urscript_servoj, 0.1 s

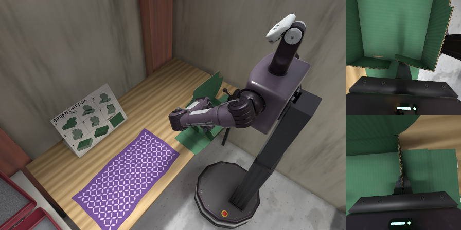R joints -34 6 3 104 -7 -47 12, 335 -267 798, 40 -2 -92, -6 -100 0, 3. L joints 57 20 -107 95 -60 -31 66, 302 23 840, -1 -6 -100, -100 7 1, 0. Torso joints 886. Base. Camera -84 854 2073, 40 -50 -77, -77 -64 1
servoj([-0.5875, 0.1122, 0.0573, 1.8129, -0.1277, -0.8164, 0.2111]) # right
rq_move(248) # right
servoj([1.0025, 0.3545, -1.8590, 1.6600, -1.0487, -0.5408, 1.1491]) # left
rq_move(255) # left
set_torso([0.886])
set_base([0.000, 0.000, 0.0000])

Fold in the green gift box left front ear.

servoj([-0.5708, 0.1115, 0.0563, 1.7778, -0.1283, -0.8061, 0.2113]) # right
rq_move(245) # right
servoj([0.9833, 0.2564, -1.8464, 1.6040, -1.1063, -0.5647, 1.2126]) # left
set_base([0.000, 0.000, 0.0001])
